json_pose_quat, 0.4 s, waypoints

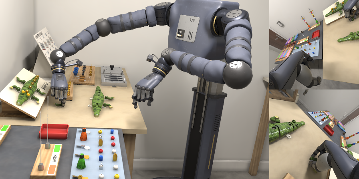R 610 -253 16, 0 0 -100, 29 96 0, 3, tips 15 33 124, 16 58 126, 7 44 70, -10 40 62, -21 39 56. L 420 100 103, 0 0 -100, -100 0 0, 34, tips 15 -13 124, 15 -80 125, 6 -43 74, -10 -41 66, -21 -39 60. Base. Camera 1177 1020 527, -58 -76 -29, -81 59 9
{"right": {"position": [0.610, -0.253, 0.016], "rotation": [0.000, -0.148, -0.989, 0.000], "gripper": 0.003, "thumb": [0.015, 0.033, 0.124], "index": [0.016, 0.058, 0.126], "middle": [0.007, 0.044, 0.070], "ring": [-0.010, 0.040, 0.062], "little": [-0.021, 0.039, 0.056]}, "left": {"position": [0.420, 0.100, 0.103], "rotation": [0.001, 0.708, -0.706, -0.001], "gripper": 0.034, "thumb": [0.015, -0.013, 0.124], "index": [0.015, -0.080, 0.125], "middle": [0.006, -0.043, 0.074], "ring": [-0.010, -0.041, 0.066], "little": [-0.021, -0.039, 0.060]}, "base": [0.000, 0.000, 0.000]}

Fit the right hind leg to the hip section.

{"right": {"position": [0.610, -0.253, 0.023], "gripper": 0.000, "thumb": [0.016, 0.043, 0.122], "index": [0.018, 0.047, 0.123], "middle": [0.007, 0.044, 0.066], "ring": [-0.010, 0.040, 0.058], "little": [-0.021, 0.039, 0.053]}, "left": {"thumb": [0.015, -0.012, 0.124], "middle": [0.006, -0.044, 0.073], "little": [-0.022, -0.039, 0.059]}}
